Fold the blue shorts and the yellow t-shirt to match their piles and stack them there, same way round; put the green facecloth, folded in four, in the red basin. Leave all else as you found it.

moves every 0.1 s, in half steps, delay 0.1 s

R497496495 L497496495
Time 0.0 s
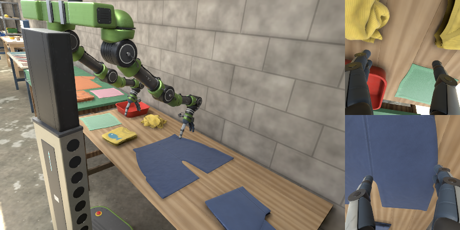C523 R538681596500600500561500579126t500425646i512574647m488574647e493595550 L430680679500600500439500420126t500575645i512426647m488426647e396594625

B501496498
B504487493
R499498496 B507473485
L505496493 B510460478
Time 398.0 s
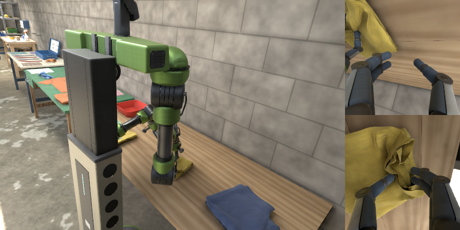C523 R509701530481594473427468440034t500474645i512525647m488525647e499656450 L493683574541591498460520589047t500533646i512468647m488468647e405654517

R477494466507500495500 L513502508509546520500t500501500i500499500m500499500
R477494466509500495500 L513502508507546519500
R477496466509500495500 L513500508507546519500t500501500i500499500m500499500
R475498464509500495500 L513502506505546517500i500499500m500499500
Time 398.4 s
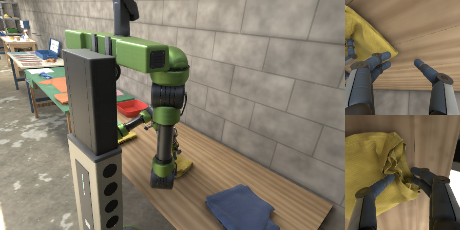C523 R505699525484596476426472438034t500474645i512525647m488525647e499656443 L494684575530595494481512597049t500534646i512468647m488467647e410655520

R473500463507500495500 L514500504505546517500t500501500i500499500
R472502461507500495500 L516502500503546517500i500499500m500499500
R471504463507500493500 L518500499503548519500t500501500i500499500m500499500
R475504464509500493500 L519502497501546516500
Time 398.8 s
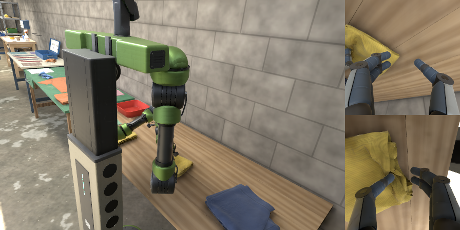C523 R502699521486597480426476437034t500474645i512525647m488525647e500655435 L496684576521597491501509600050t500534646i512467647m488467647e414655522

R477504466509500493500 L519500497501546516500t500501500i500499500m500499500
R482500471509500495500 L519502497500544514500i500499500m500499500
R488494474509500495500 L519502495500544512500t500501500
R491482478509500495500 L519504493500542512500i500499500m500499500
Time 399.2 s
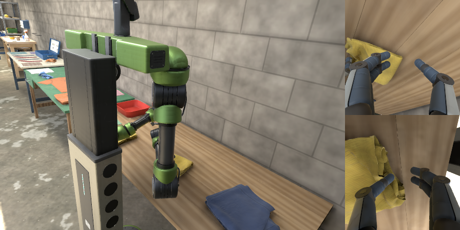C523 R498700515490598485425482436034t500474645i512525647m488525647e502654428 L499685576507599488528510596052t500535646i512466647m488466647e419656525

R493472481509500495500 L520504491500540510500t500501500i500499500m500499500
R495466483507500495500 L520502491499534508500t500501500
R498464486507500495500 L517502493499530506500t500501500i500499500m500499500
R500468490 L513502494499522504500t500501500i500499500m500499500
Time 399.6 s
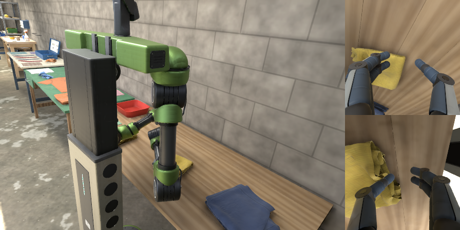C523 R497697512492599489424487436034t500474645i512525647m488525647e504652423 L502686575499599487547512588053t500536646i512465647m488465647e423656527

R499474492 L511502496499516504500
R499482496502500498500 L505502495
R498490498 L503500496
L500498498500502500500
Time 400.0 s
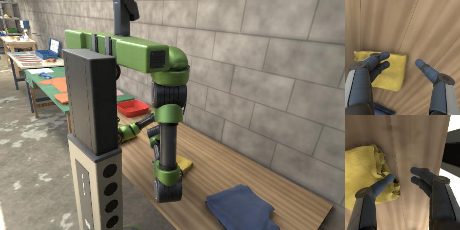C523 R497693511494599491424489435034t500474645i512525647m488525647e505652422 L504686574495599487555514582055t500537646i512465647m488465647e425656528

L498498498
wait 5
L496498497
hold
hold
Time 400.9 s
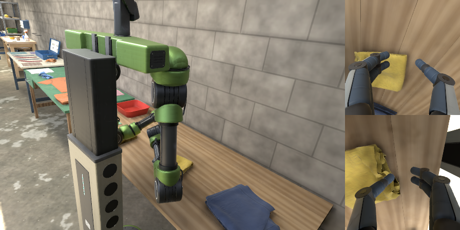C523 R497692511494599492424490435034t500474645i512525647m488525647e505652422 L504686574495599487556514582055t500537646i512465647m488465647e425656528

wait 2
R500498500 L500500498
R504496501t500499500i500501500m500501500 Lt500499500i500501500m500501500
R510494504 L503500496
R515492506500498500500t500498500i500502500m500502500 L505498495498500498500
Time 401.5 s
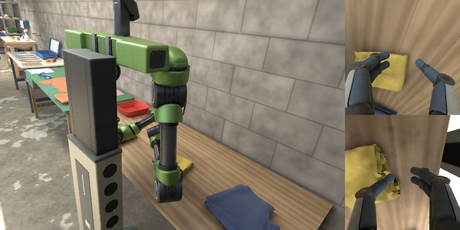C523 R498692511494599492424490435034t500474645i512525647m488525647e505652422 L504686573495599487556514582055t500537646i512465647m488465647e425656528

R522492512502498502500 L507500493t500499500
R528490514502496502500i500502500m500502500 L507500493
R534490517502496502500t500499500i500501500 L509502491498500498500t500496499i500503499m500503499
R537490522502496502500t500499500i500501500 L510504489t500499500i500501500m500501500
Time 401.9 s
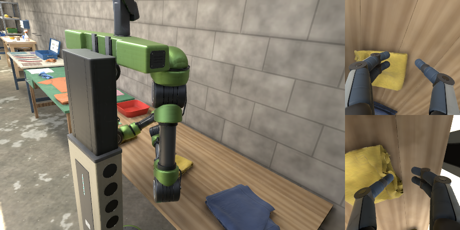C523 R501691513493599492425490435038t500472645i512527647m488527647e503652422 L505686573495599486556514582053t500536646i512465647m488465647e425656528

R541490525504494503500t500499500i500501500m500501500 L512504490499500496500t500496500i500503500m500503500
R544492529t500498500i500502500m500501500 L512506490t500500501i500500501m500500501
R546492531504494503500m500501500 L512508490499500496500i500501500m500501500
R547494534504494503500m500502500 L512508490499500496500
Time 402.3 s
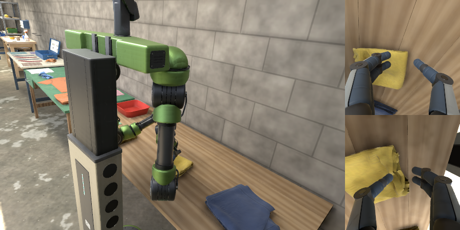C523 R507690517492599493427489432040t500471645i512528647m488528647e499653425 L507687571497599486556514581048t500533646i512467647m488467647e425656528

R547494534503494505500 L512510490
R547496536t500499500i500501500 L512510488499498496500t500498499
R549498538504496503500 L512510488t500499499i500501500m500501500
R548498540504496503500t500499500i500501500 L512510488499498496500t500498499
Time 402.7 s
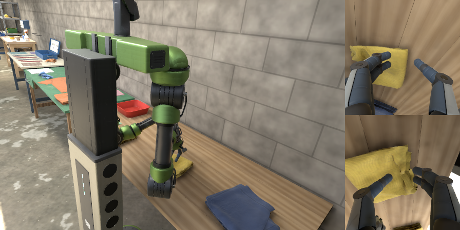C523 R514689522490599494429488430043t500469645i512530647m488530647e497654430 L509689570499599485556513581048t500533646i512468647m488468646e425656528

R552500544503494505500 L512512490499498496500
R555502549505494505500 L512514490499498496500
R560504556505494505500 L512518488499498494500
R563508560505494505500 L512520488
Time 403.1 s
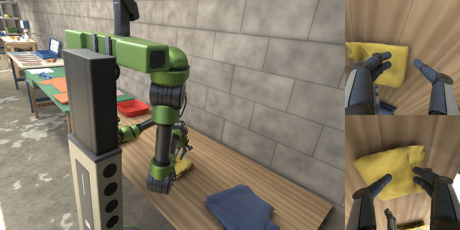C523 R522689529487599495432488428044t500469645i512530647m488530647e497655438 L511691568501599484556513582046t500532645i512468647m488468647e425656528

R563512564505494505500 L512520488499498494500
R561514564505494505500 L512522488499496496500
R556516559505494505500 L510524489499496496500
R549518552 L507524491
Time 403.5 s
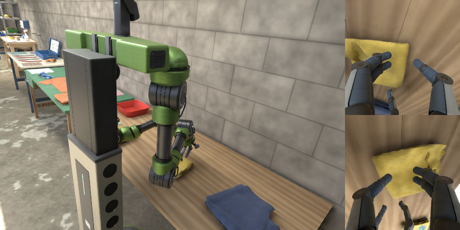C523 R531691539484599497434487426044t500469645i512530647m488530647e499656449 L514694567504599484555512583046t500532645i512469647m488469647e424656528

R538520540504496503500 L505524493
R526522528 L503524494500498498500
R518526517 L503524494
R510530512 L503524496
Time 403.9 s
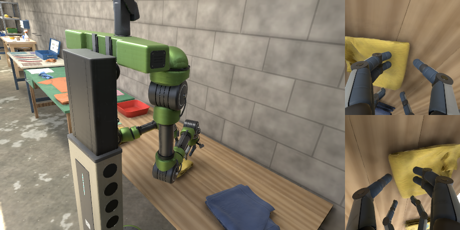C523 R538694545483598498436487424044t500469645i512530647m488530647e503655456 L515697566505598483554511583046t500532645i512469647m488469647e424656527

R507536507 L501524496
R505536505 L500522498
R504534503 L500518498
R502530500 L500514500
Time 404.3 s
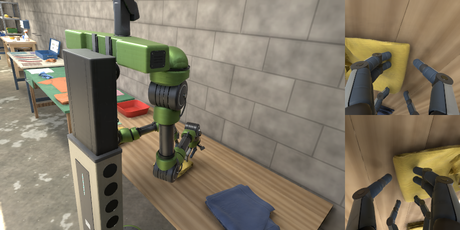C523 R540699548482598499437488424044t500469645i512530647m488530647e503655457 L515702565506598483554511584046t500532645i512469647m488469647e423656527

R500524500 L498512500
R498520500 L498510498
hold
hold
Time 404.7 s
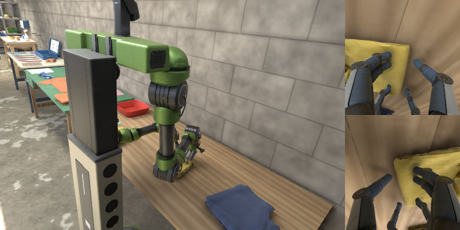C523 R540703548482598499437488424044t500469645i512530647m488530647e503655457 L515704565506598483554511584046t500532645i512469647m488469647e423656527

hold
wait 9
R498502498 L498502500
R498504498 L498504498
R498508498 L498508498
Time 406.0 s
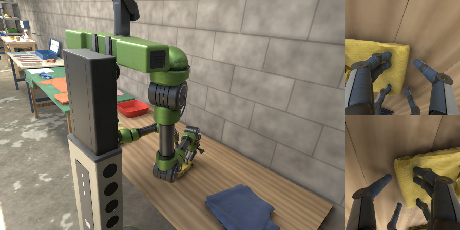C523 R540704548483598499437488424044t500469645i512530647m488530647e503655457 L515704565506598484554511584046t500532645i512469647m488469647e423656527

R498510498 L500508498
R496510499 L500508498
R496510499 L500508498
R496508499 L499510496
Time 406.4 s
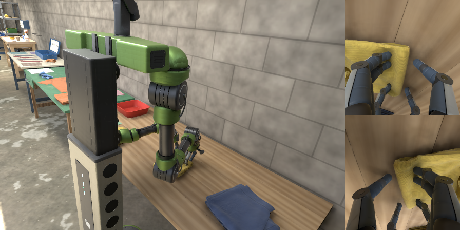C523 R540706548482598499437488424044t500469645i512530647m488530647e503655457 L515705565506598483554511584046t500532645i512469647m488469647e423656527

R496510499 L499510496i500501500
R496510497i500501500m500501500 L498506498
hold
Lt500500501
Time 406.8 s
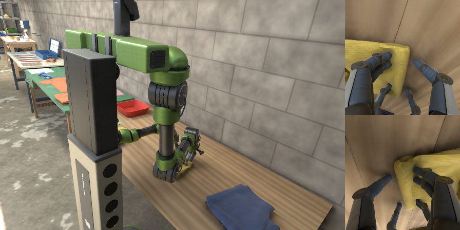C523 R540707548483598499437488424044t500469645i512530646m488530647e503655457 L515706565506598483554511584045t500532645i512469646m488469646e423656527

Li500500501
R498506498 L500506498
Ri500501501
L498506498t500501500
Rt500500501i500500501m500500499 L498504498t500499500i500502501m500502501
R496506497t500503500i500498500m500497499 Lt500496499i500502500m500502500
R495506495t500507499i500495500m500494499 L497504495t500492498i500505499m500505499
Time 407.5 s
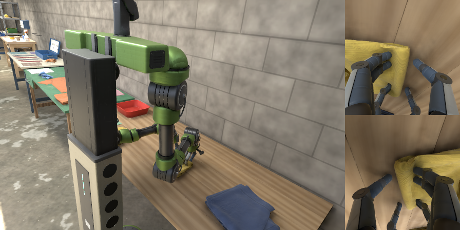C523 R540707548483599499437488424044t500469645i512530646m488530646e503655457 L515706565505598483554511584044t500531646i512469647m488469647e423656527

Rt500513496i500491498m500490498 L497504495t500487497i500510498m500509498
R493506493t500515496i500488498m500488498 L497504493t500486496i500512498m500511498
R495504495t500513496i500487498m500488498 L497502495t500502501i500499501m500499501
R495504495t500494503i500501502m500502502 L497504495i500499502m500499502
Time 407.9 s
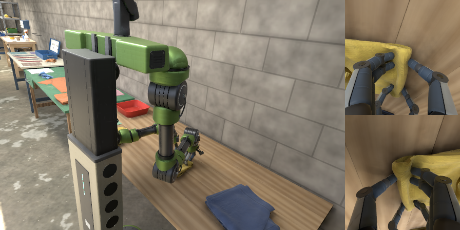C523 R539707547482598498437488424022t500482642i512524645m488520645e503655456 L515707564505598483554511584024t500518642i512476645m488477645e423656527

Rt500496503i500502502m500502502 L495504495t500504502i500499501m500499501
R497504495t500499502i500500501m500501501 Lt500495499i500502500m500503499
R495504493t500502500 L493506493t500487497i500507499m500508498
R493504493t500498501i500501502m500501501 L493506493t500482493i500512497m500513496
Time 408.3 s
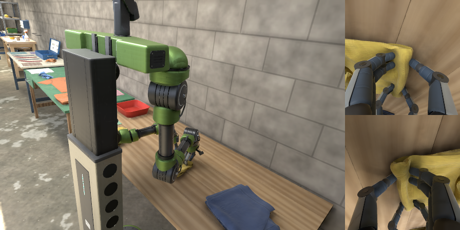C523 R539707547482598498436488424023t500481644i512522645m488520646e502655456 L515707564506598483554511584026t500521644i512477645m488478646e422656527

R493504493t500500501i500501501m500500501 L493504493t500481492i500515496m500516495
Rt500504499i500499501m500497500 L495504493t500487495i500513497m500512497
R495506495t500511496i500495499m500492498 Lt500494499i500509499m500507499
R495506493t500515494i500492498m500490496 L495506495t500496500i500506499m500505499
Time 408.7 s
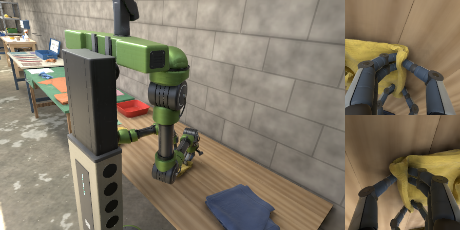C523 R538707546483598499436488424019t500482645i512519645m488518646e502655455 L514707563506598483554511584005t500508640i512484643m488487644e422656526

R493504493t500514494i500491498m500488496 L495506493t500497500i500506499m500505499
Rt500511496i500491498m500490497 L495506493t500496499i500506499
R495504495t500511495i500489497m500488496 L495506493t500495499m500506499
R495506495t500513494i500488496m500487495 L493506493t500493498i500507499m500506498
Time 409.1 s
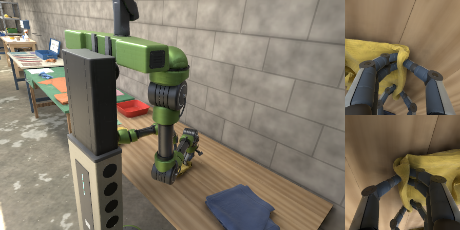C523 R537707546483598499436488424006t500491641i512515644m488513645e502656454 L514707562506598484554511584005t500509641i512486644m488487644e421656526

R495506493t500516492i500486495m500484493 L493506493t500487495i500511497m500511496
R495506493t500518491i500485495m500484493 L493506493t500485493i500513496m500513495
Ri500485495m500483493 Lt500482490i500516494m500516493
Rt500519490 Lt500481490i500517493m500517493
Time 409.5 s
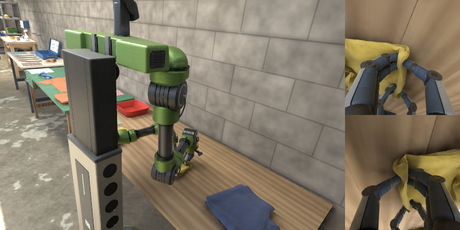C523 R537707545483598499436488424004t500491641i512513643m488512644e501656454 L514706562506598484554511584004t500508642i512487644m488488645e420656526

Ri500485494m500482492 Lm500517492
hold
Lt500481489i500517493m500518492
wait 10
R499500496 L495498495
R497490495502500498500 L495488495
R497472493 L493472493502500498500
R495456493505500497500 L493456493
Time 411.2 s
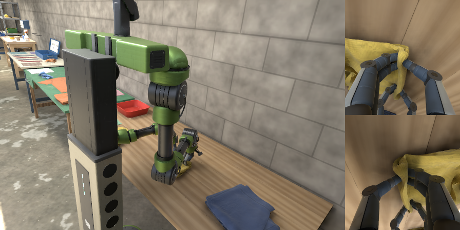C523 R537707545483598499437488424004t500491641i512513643m488512645e501656453 L513706562506598484554511584003t500508641i512487644m488488645e420656526

R495442491507502497500 L491442491505498497500
R493436491507502495500 L489438490507498497500
R492434489507502495500 L490436488507498495500
R492436489507502495500 L490436488507500495500
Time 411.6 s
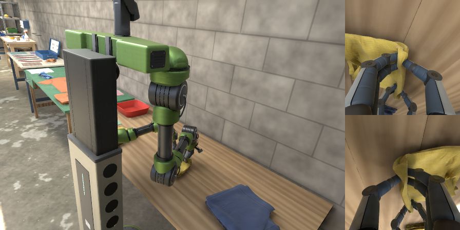C523 R536699544484599502436491424004t500491641i512513643m488512645e500656451 L512699560507599486553508584003t500508641i512487645m488488645e418656525

R490436486509502493500 L490436486509500495500
R490436484509502493500 L488436484509500493500
R487436482511502494500i500485494 L487438482511498494500
R487438480511502494500 L487440482511498492500
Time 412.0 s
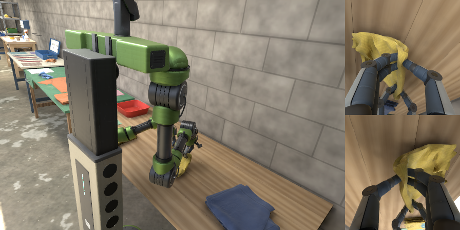C523 R535690542488599506435497424004t500491641i512513643m488512645e499656448 L511689559510599490553503584003t500508641i512487644m488488645e416656525

R488448484509502493500 L488450484509500493500
R490460486507502495500 L492460487507500495500
R493476491505502497500m500482492 L493476491505500497500
hold
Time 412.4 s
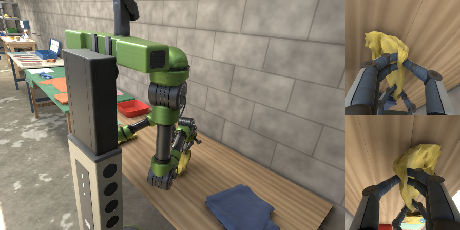C523 R533681540491599511434503425004t500491642i512512643m488512645e498656445 L509681556514599495553497585003t500508641i512487644m488488645e414655524

hold
Rt500520489
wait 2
R498496500 L498496500
R498486500e500488502 L498486500e502488500
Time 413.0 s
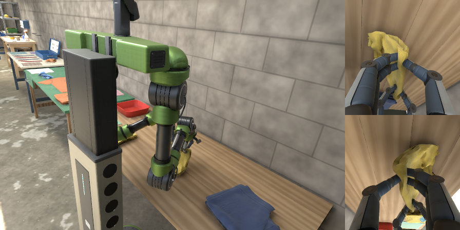C523 R533680540492599513434504425004t500491642i512512644m488512645e497656444 L509679556514599496553496585003t500508641i512487644m488488645e413655524

R500470500e500472502 L500470500e502472500
R500452498e500456502 L500452498e502456500
R500436498e501446504 L498436498e504446501
R498432498e501442504 L498432498e504442501
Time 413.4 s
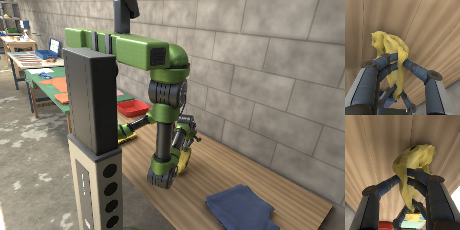C523 R533676540492599512434504425004t500491642i512512644m488512645e498653444 L509676556514599496553496585003t500508641i512487644m488488645e414652524

R498432498e501442504 L498430500e504442501
R498438500e500442502 L498438500e502442500
R498438500e500442502 L498438500e502442500
R498440500e500442500 L498442498e500442500
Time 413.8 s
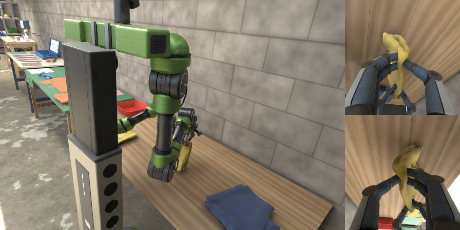C523 R533666540492599513434504425004t500491642i512512644m488512645e498644445 L509666556514599496553496585003t500508641i512487644m488488645e414644525

R498442498e500442500 L498442498e500442500
R498442498e500442500 L498442498e500442500
R498444498e500442500 L498444498e500442500
R500444498e500442500 L498444498e500442500
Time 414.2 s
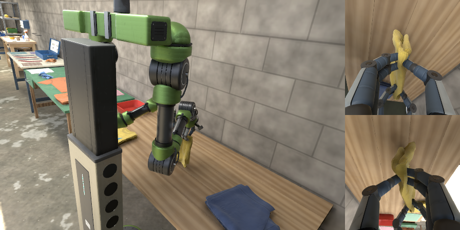C523 R533657540492599513434504425004t500491642i512512644m488512645e498635445 L509657556514599496553496585003t500508641i512487644m488488645e414635525

R500448498e500442498 L498448500e498442500
R498456498e499442496 L498456500e496442499
R498470498e499458496 L498470500e496458499
hold
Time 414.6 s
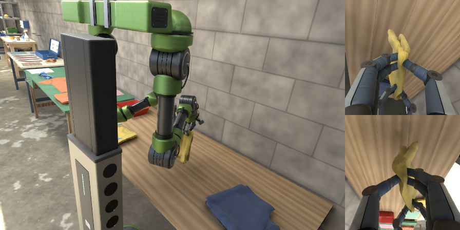C523 R533649540491599512434504425004t500491642i512512644m488512645e498626444 L509649556514599496553496585003t500508641i512487644m488488645e414626525

hold
hold
hold
hold
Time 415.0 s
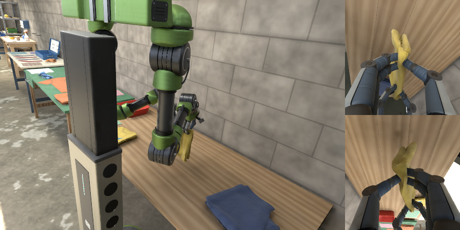C523 R533647540492599512434504425004t500491642i512512644m488512645e497623444 L509647556514599496553496585003t500508641i512487644m488488645e413623524

hold
L498498498
hold
hold
